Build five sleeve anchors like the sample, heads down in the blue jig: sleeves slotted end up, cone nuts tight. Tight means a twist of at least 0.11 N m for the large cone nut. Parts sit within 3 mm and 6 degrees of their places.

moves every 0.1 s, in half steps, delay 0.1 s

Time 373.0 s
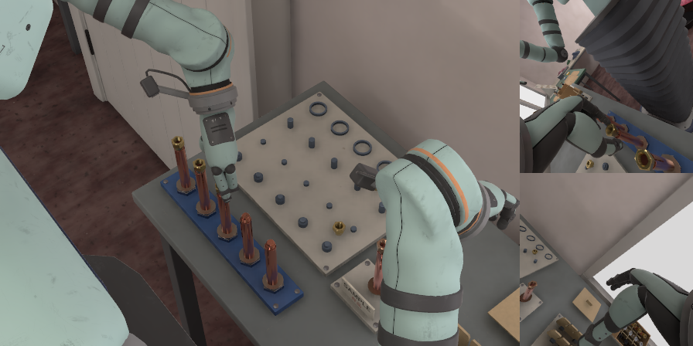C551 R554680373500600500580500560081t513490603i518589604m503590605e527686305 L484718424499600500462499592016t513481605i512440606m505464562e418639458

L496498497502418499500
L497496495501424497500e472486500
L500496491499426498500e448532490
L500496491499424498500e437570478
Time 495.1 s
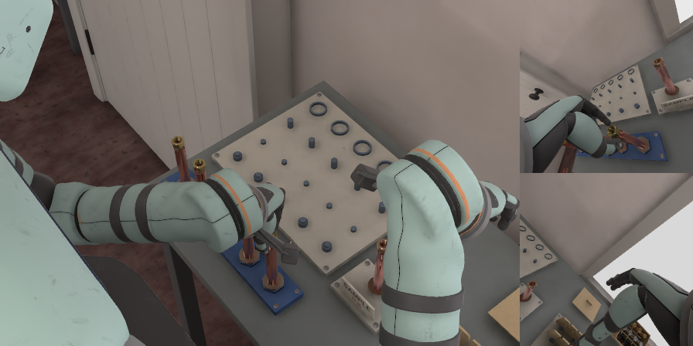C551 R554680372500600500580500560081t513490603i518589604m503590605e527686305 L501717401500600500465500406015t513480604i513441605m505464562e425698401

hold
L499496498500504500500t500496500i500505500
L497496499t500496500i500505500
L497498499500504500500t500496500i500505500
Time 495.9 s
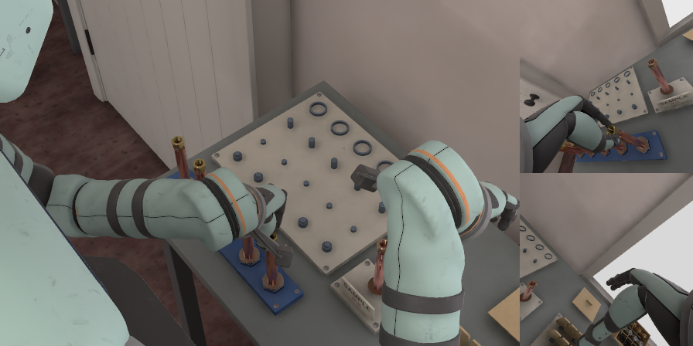C551 R554680372500600500580500560081t513490603i518589604m503590605e527686305 L501717401500600500457500410006t513474605i513447606m505464562e425697406

L500498500500584500500
L498498501500600500500t500489497i502511496m500500497
L496498500498608501500m500500497
L497498499498610501500
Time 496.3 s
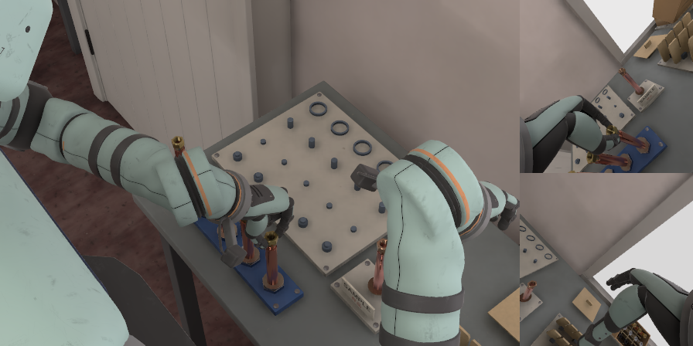C551 R554680373500600500580500560081t513490603i518589604m503590605e527686305 L501717401500600501414501448005t513473604i513449605m505463559e421682433

L496498497498610501500m500500497
L496498497497610502500
L499498498497606502500
L501498502497600499500m500500498
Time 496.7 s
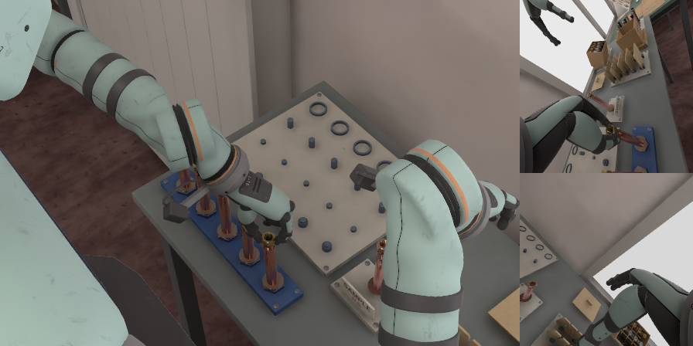C551 R554680373500600500580500560081t513490603i518589604m503590605e527686305 L500717401499600501404499529005t513473604i513449605m505463556e421659451

L502498503497596499500
L502498503500594500500
L502498499500598500500m500499498
L500498496498606501500
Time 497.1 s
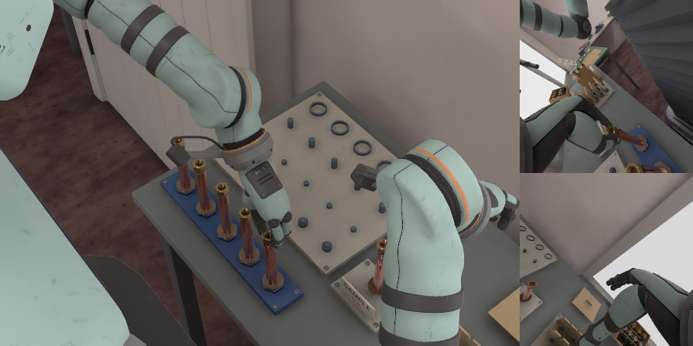C551 R554680373500600500580500560081t513490603i518589604m503590605e527686305 L501717402500600501448499585005t513473604i513449605m505463554e433643455

L500498496498610501500
L500498496498610501500
L500498496501610502500
L498498497501610502500
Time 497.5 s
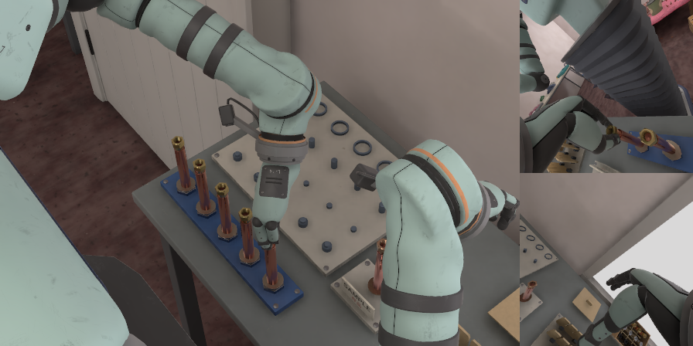C551 R554680373500600500580500560081t513490603i518589604m503590605e527686305 L501717401501600500525500597005t513473604i513449605m505462553e448646449

L499498498501610502500e579490449
L499498498502610499500
L498498497502610499500
L498498497503610501500
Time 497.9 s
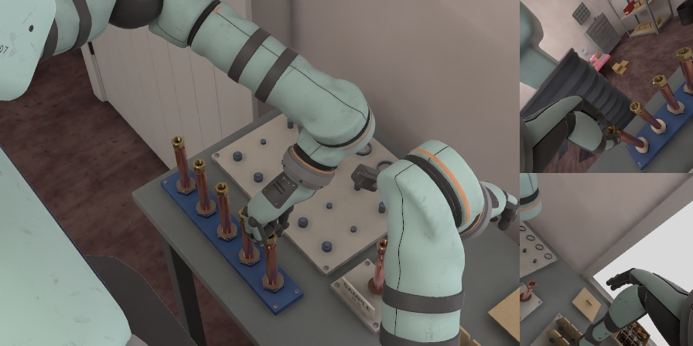C551 R554680372500600500580500560081t513490603i518589604m503590605e527686305 L501717401501600499588500547005t513473604i513449605m505462553e464645439

L499498498503610501500
L500498500502610499500
L497498499502610499500
L497498499502608499500
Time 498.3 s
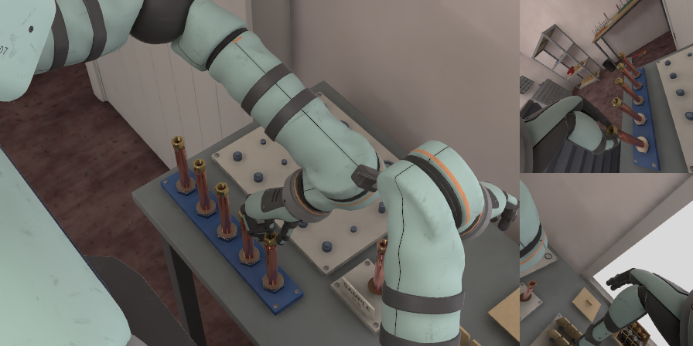C551 R554680372500600500580500560081t513490603i518589604m503590605e527686305 L501717401500600499594500466005t513473604i513449605m505462553e471644432

L499498498501582502500
L499498498501540502500
hold
hold
